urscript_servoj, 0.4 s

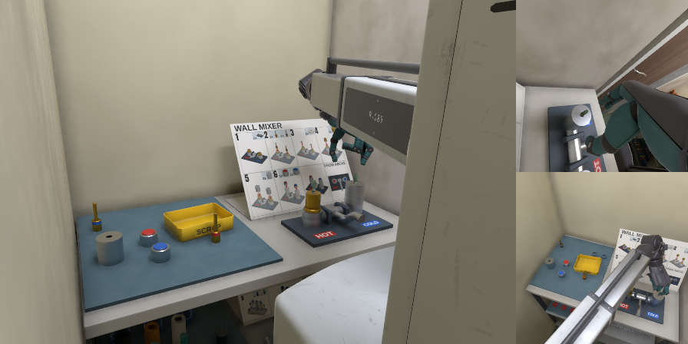R joints 16 93 207 -35 -106 107, 651 -287 190, 1 0 -100, -63 -77 -1, 63, tips 15 8 122, 24 86 123, 6 86 123, -9 32 78, -18 32 70. Torso joints 699. Base. Camera -147 353 433, 88 -39 -28, -40 -92 2
servoj([0.2840, 1.6176, 0.207, -0.6064, -1.8419, 1.8722])
rq_move(82)
set_thumb([0.015, 0.008, 0.122])
set_index([0.024, 0.086, 0.123])
set_middle([0.006, 0.086, 0.123])
set_ring([-0.009, 0.032, 0.078])
set_little([-0.018, 0.032, 0.070])
set_torso([0.699])
set_base([0.000, 0.000, 0.0000])

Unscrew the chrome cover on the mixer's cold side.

servoj([0.3342, 1.5860, 0.236, -0.5749, -1.8944, 2.0036])
